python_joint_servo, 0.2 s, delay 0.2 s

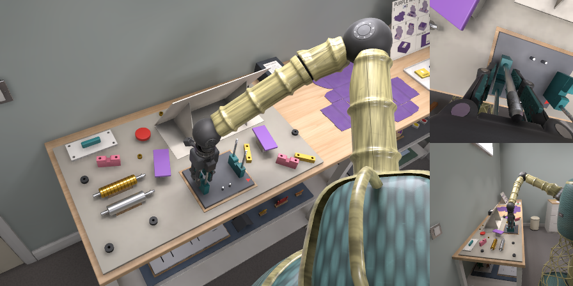R joints 124 43 35 124 -84 -52 76, 599 -222 88, 0 0 -100, -16 -99 0, 32. Torso joints 726. Base. Camera 130 248 1097, 43 -46 -78, -65 -76 10
arm.servo_j([2.166, 0.742, 0.607, 2.160, -1.467, -0.908, 1.333])
arm.gripper.move(0.032)
torso.move(0.726)
base.move(0.000, 0.000, 0.000)

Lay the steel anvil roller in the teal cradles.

arm.servo_j([2.228, 0.763, 0.633, 2.172, -1.400, -0.964, 1.296])
torso.move(0.727)
